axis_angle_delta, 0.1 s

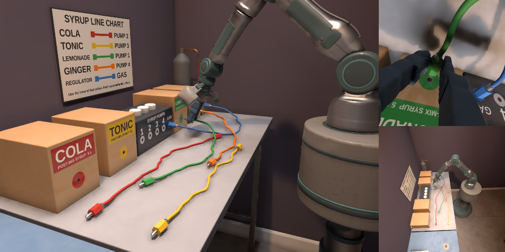R 652 125 59, 34 15 -93, -43 90 -1, 20. Base. Camera -217 977 382, 69 -67 -28, -70 -72 0

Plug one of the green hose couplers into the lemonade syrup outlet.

position: 0.4 0.3 -0.1; rotation: 0.08 0.13 0.99 0.4; gripper: 0.0
base: 0.0 0.0 0.0
